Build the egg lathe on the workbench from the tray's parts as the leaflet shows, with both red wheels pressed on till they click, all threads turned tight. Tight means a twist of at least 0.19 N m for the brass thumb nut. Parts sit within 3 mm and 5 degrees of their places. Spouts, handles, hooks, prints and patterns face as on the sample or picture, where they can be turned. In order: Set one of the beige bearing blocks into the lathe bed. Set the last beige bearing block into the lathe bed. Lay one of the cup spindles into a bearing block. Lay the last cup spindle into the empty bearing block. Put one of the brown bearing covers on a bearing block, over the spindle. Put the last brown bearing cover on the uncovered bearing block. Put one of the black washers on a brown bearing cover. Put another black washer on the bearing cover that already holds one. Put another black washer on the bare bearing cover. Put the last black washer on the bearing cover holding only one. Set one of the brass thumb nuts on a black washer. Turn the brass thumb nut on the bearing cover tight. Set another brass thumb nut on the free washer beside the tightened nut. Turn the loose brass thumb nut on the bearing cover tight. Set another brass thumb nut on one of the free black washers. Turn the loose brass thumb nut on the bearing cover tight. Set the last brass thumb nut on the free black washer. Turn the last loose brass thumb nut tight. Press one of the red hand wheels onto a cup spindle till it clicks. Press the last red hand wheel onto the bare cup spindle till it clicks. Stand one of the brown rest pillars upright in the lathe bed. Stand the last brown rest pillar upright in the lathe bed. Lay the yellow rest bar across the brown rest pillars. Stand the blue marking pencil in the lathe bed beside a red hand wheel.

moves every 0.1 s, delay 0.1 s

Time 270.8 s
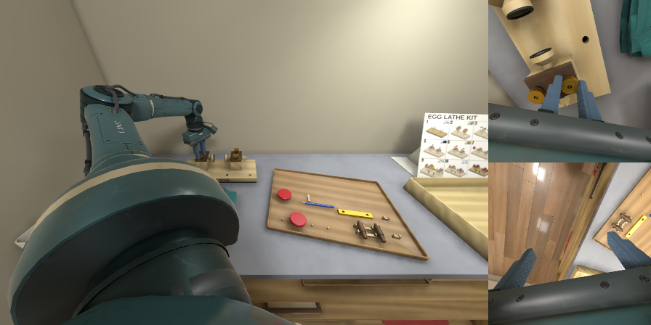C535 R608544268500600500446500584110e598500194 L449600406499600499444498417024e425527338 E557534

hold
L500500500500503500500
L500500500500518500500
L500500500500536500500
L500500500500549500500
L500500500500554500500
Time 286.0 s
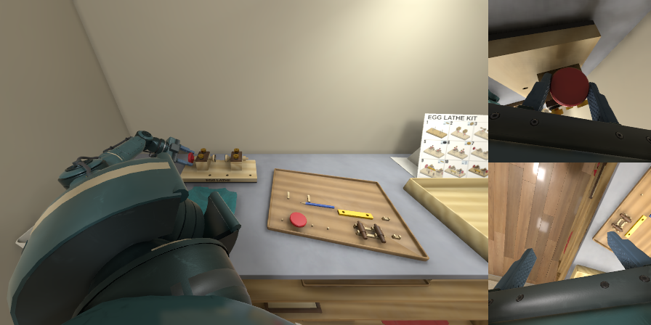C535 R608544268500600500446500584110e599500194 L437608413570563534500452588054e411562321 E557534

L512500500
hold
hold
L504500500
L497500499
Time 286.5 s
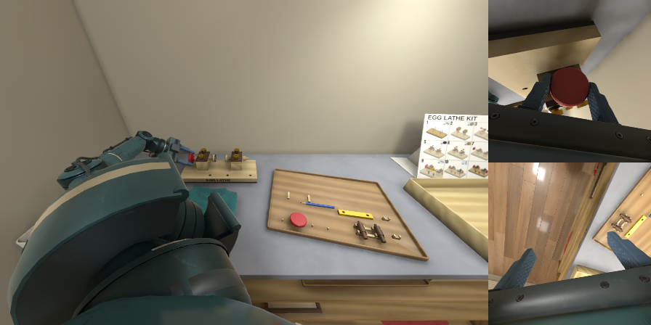C534 R608544268501600500446500584110e599500194 L437609413569563535500452588054e411562321 E557534

L495500499
L495500500
L497500500
L498500500
hold
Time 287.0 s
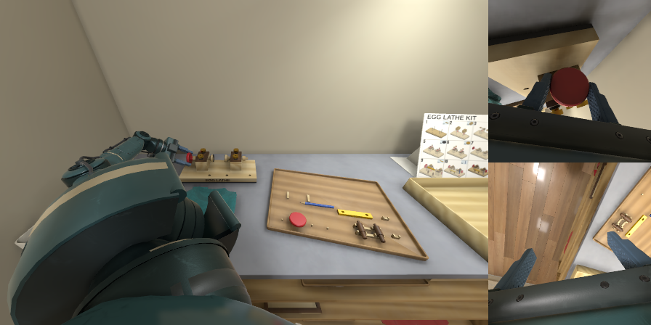C535 R608544268500600500446500584110e598500194 L435609413570563533501452588054e412562322 E557534

hold
hold
L498500500
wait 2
L500500499
L502500499
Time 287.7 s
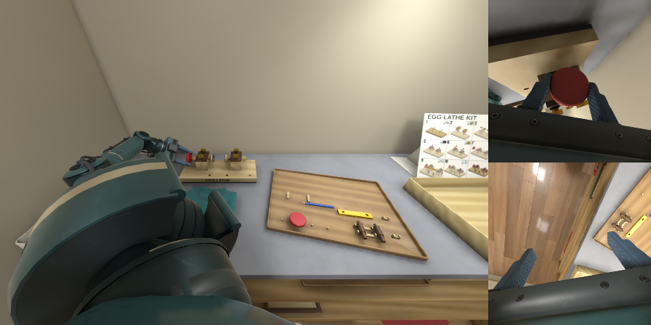C535 R608544268500600500446500584110e598500194 L435608413571563533501452588054e412562322 E557534

hold
L502499500
hold
hold
hold
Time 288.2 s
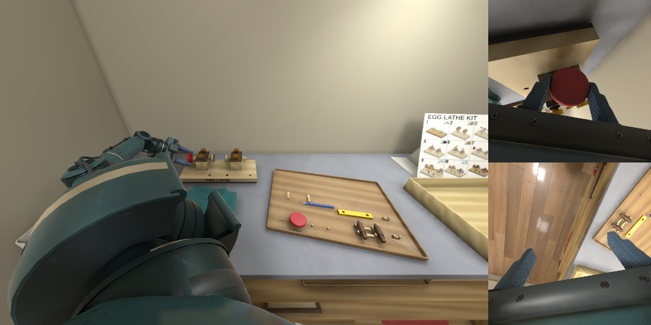C535 R608544268500600500446500584110e598500194 L435608413570563533501452588054e411562322 E557534

hold
L500500500500500499518
hold
hold
hold
hold
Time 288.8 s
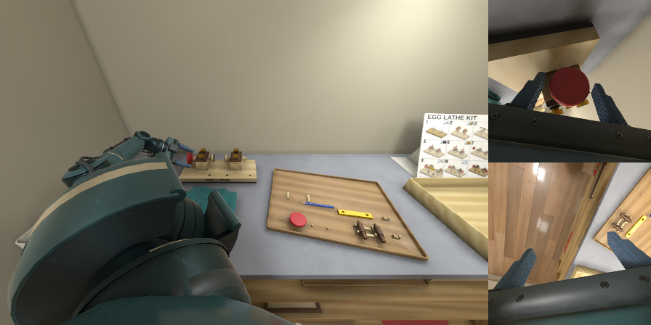C535 R608544268500600500446500584110e598500194 L435608413571562533500452588072e412563322 E557534

hold
L492492496
L485485490499500500500
L488478477494499500500
L497474466488497500500e478481471
L506475462479493499500
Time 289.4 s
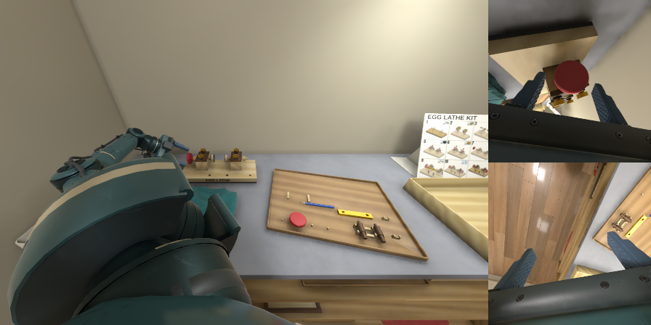C535 R608544268500600500446500584110e598500194 L431603408570564532500455590072e408560318 E557534

L512480463472489499490
L515484466468488501500
L516486467467487502500
L517487467468486504500
L518488468468485506500
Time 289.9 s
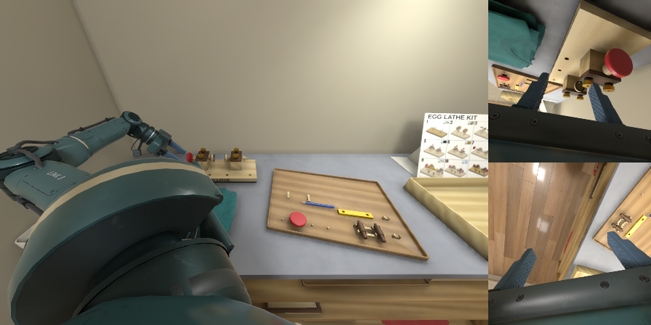C535 R608544268500600500446500584110e598500194 L437592389565575510481503598062e401546309 E557534

L520489469469485507500
L522490470470485509500
L523492471470484511500
L525494472471483513500
L527496474472483514500
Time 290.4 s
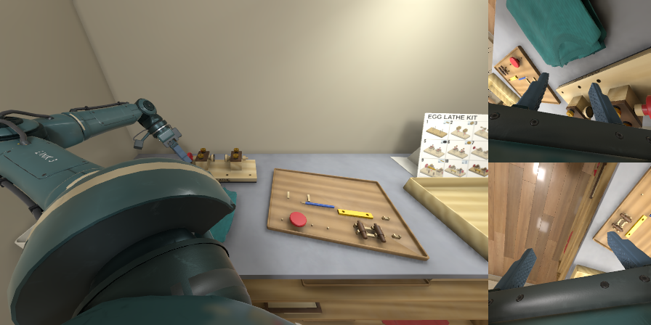C534 R608544268500600500446500584110e598500194 L448586373553583482451547574062e402532310 E557534

L528497476473483516500e514480518
L530499478474483518500
L530501480476484519500
L531503483477484521500
L531504485478484522500
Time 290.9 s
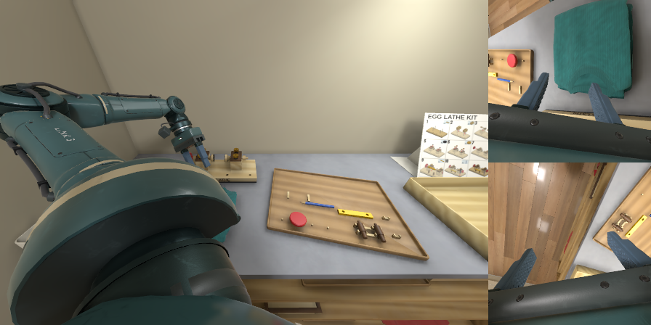C534 R608544268500600500446500584110e598500194 L463584360536582456419551528062e410523319 E557534

L532506487479484524500
L533507487481485525500
L537510486483486525500
L541514486486488522500
L537522488492493514500
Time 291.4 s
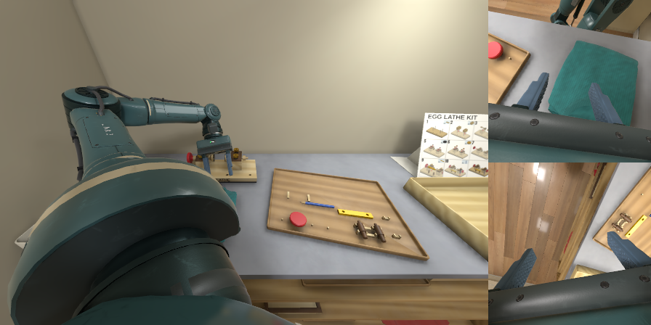C535 R608544268500600500446500584110e598500194 L481588353516574434401512490062e423528336 E557534

L528528491497497505500
L515528495
L505524499
L500514501
hold
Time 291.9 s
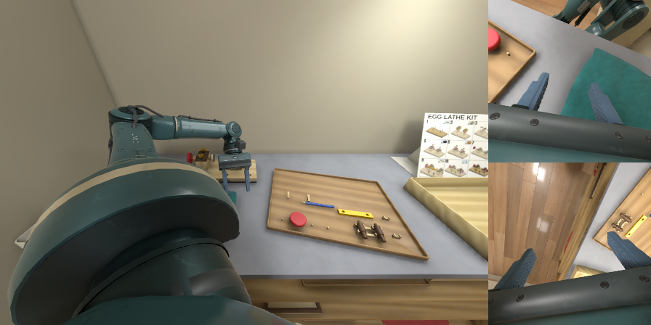C535 R608544268500600500446500584110e598500194 L493601349511570429401499484062e431539343 E557534

L500500500
hold
L500500500
hold
B501499500
B503498500
B504496500
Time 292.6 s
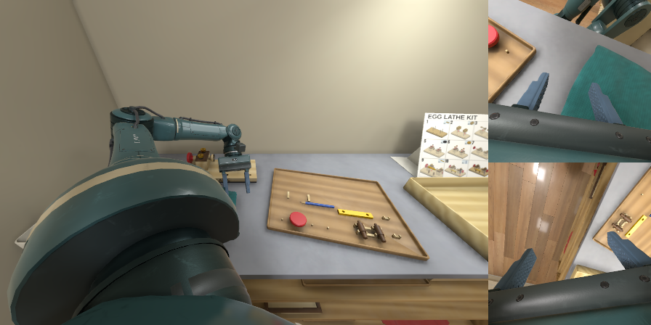C535 R608544268500600500446500584110e598500194 L493602349511570430401499483062e431539344 E557534

B505496500
B505495500
B506495500
B507494500
B508494500
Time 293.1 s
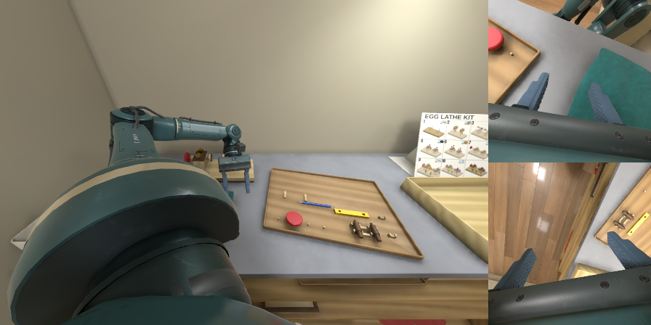C535 R608544268500600500446500584110e598500194 L493602349511570430401499483062e431539343 E557534

B508493500
B508493500
B508493500
B508493500
B507493500
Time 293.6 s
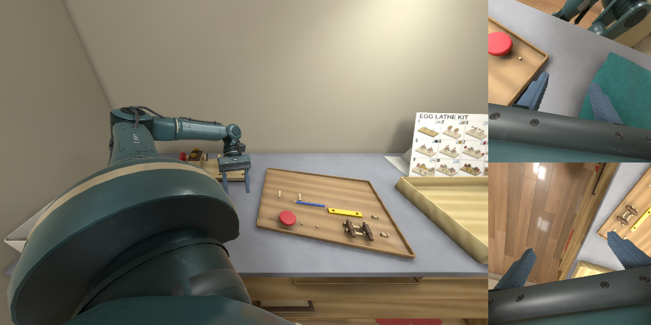C534 R608544268500600500446500584110e598500194 L493602349511570430401499483062e431539344 E557534

B507494500
B507494500
B507495500
B506495500
B505496500
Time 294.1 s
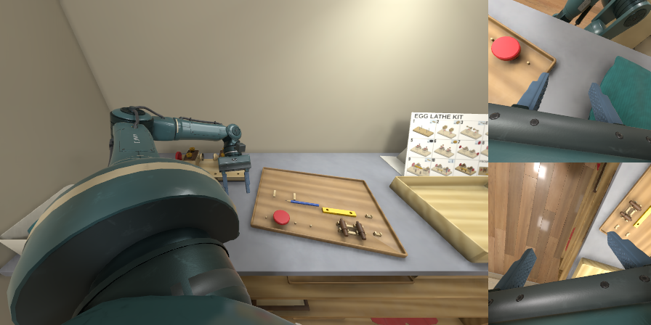C535 R608544268500600500446500584110e598500194 L493602349511570430401499483062e431539344 E557534

B503496500
B502497500
B502498500
hold
B505497500
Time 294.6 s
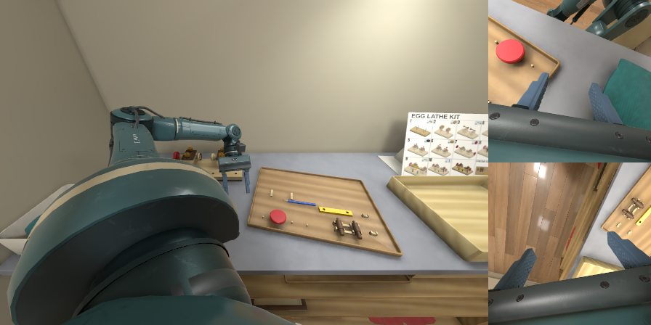C534 R608544268500600500446500584110e598500194 L493602349511570430401499483062e431539344 E557534

B512490500
B522481500
L502500500500500501500 B530473500
B535469500
L501500500 B536469500
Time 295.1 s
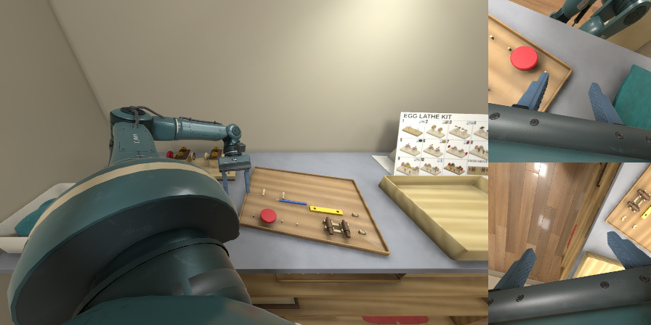C535 R608543268501600500446500584110e599500194 L493602349511570430401499483062e431539344 E557534

B534471500
B529475500
B521482499
B511490499
hold
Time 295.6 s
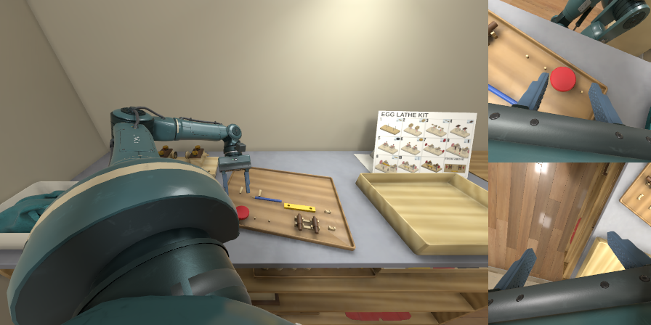C534 R608544268500600500446500584110e598500194 L493602349511570430401499483062e430540344 E557534

hold
hold
hold
hold
hold
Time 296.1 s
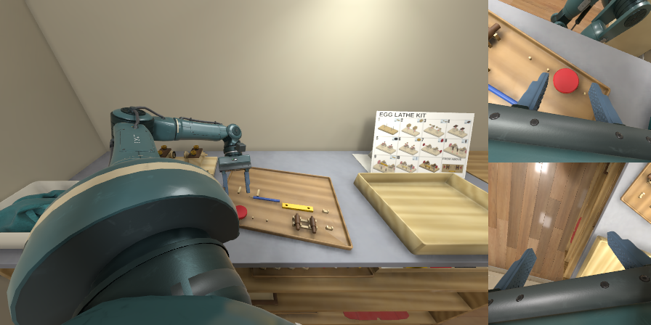C535 R608544268500600500446500584110e598500194 L493602349511570430401499483062e431540344 E557534

hold
L500519501
L500535501
L500529500
hold
hold
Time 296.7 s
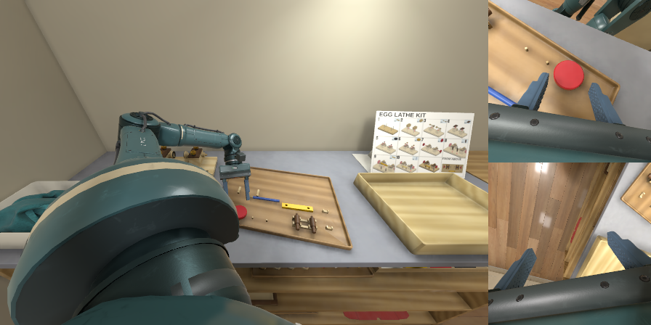C535 R608544267500600500446500584110e598500194 L493612349511570429401499483062e433543345 E557534

hold
L501505496
L502510491
L502513487
L502513487
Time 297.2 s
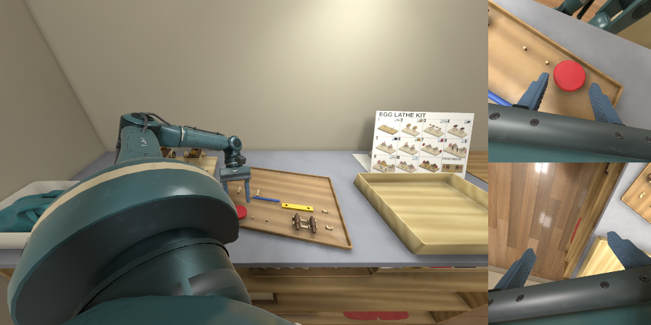C535 R608544268500600500446500584110e598500194 L493614347511570430401499483062e433543345 E557534

L502512489
L502510491
L501507493
L501503496
L500501499
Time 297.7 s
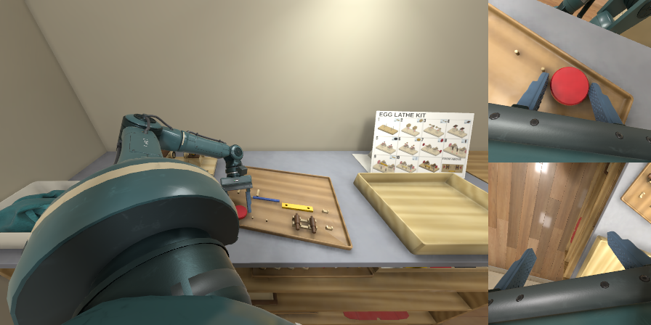C535 R608544268500600500446500584110e598500194 L494620342511570430401499483062e433544345 E557534

hold
L500500500501500499460
L500500500501500499460
L500500500500500500460
L500500500499500500490
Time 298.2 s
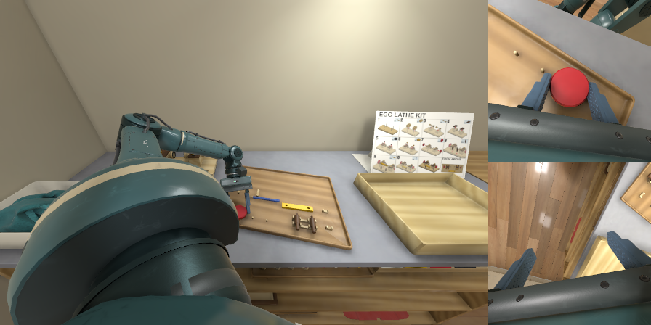C534 R608544268500600500446500584110e598500194 L494620341512571430401500483055e433544345 E557534

L500499500500500500490
L500496500500500500490
L500492500
L500485500
L500480500
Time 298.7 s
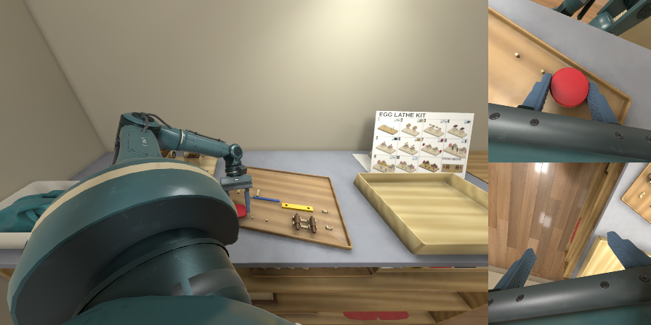C535 R608544268500600500446500584110e598500194 L494618341511570430401500483054e433543345 E557534

L500479500
L501483500
L500490500
hold
hold
